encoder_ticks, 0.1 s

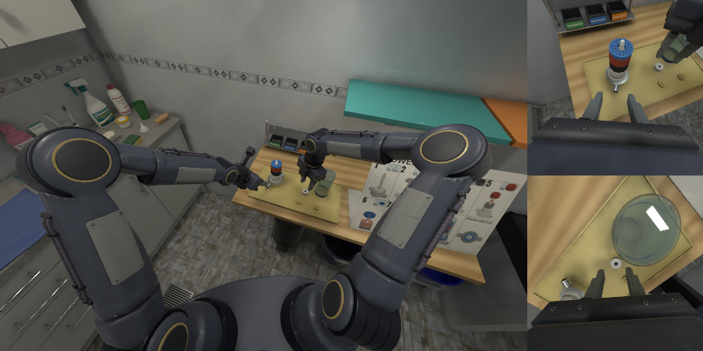R joints 23 37 30 95 -44 62 -85, 492 -243 74, 0 0 -100, -92 -39 0, 38. L joints -14 39 11 107 -31 7 -5, 511 -50 108, 41 -51 -75, -78 -63 0, 44. Torso joints 520. Base. Camera 50 -11 679, 64 -8 -76, -12 -99 0
2307,2468,2394,3131,1543,2749,1080,38,1892,2493,2177,3268,1696,2130,1989,44,520,0,0,2048

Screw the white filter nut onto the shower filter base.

2311,2479,2384,3141,1530,2727,1086,38,1893,2576,2162,3237,1683,2061,1971,44,520,0,0,2048
